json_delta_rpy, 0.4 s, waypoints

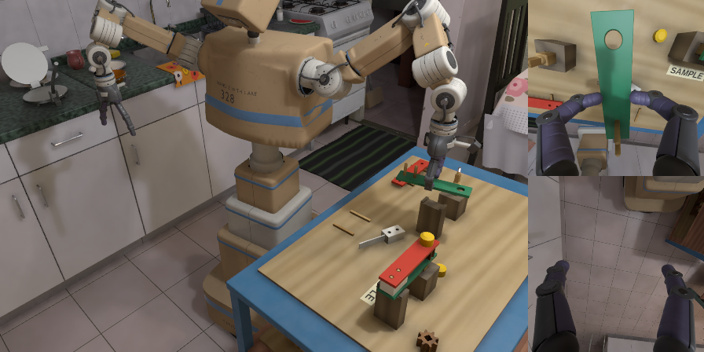R 370 -311 1017, 0 0 -100, 0 100 0, 126, tips 0 -74 146, 0 74 147. L 131 629 985, 1 0 -100, 100 7 1, 33, tips 0 25 130, 0 -24 131. Base. Camera 1097 857 1630, -66 -52 -55, -59 80 -6

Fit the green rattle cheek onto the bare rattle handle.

{"right": {"position": {"x": -0.1, "y": -0.2, "z": 0.0}, "rotation": {"roll": 0.1, "pitch": 0.0, "yaw": 0.0}}, "left": {"position": {"x": -41.9, "y": 6.5, "z": 0.0}, "rotation": {"roll": 0.1, "pitch": 0.5, "yaw": 35.4}, "grip": 0.14, "thumb": {"thumb_x": 0.0, "thumb_y": -12.0, "thumb_z": -6.0}, "index": {"index_x": 0.0, "index_y": 18.0, "index_z": -9.0}}, "base": {"forward": 0.0, "left": 0.2, "turn_left": 0.0}}
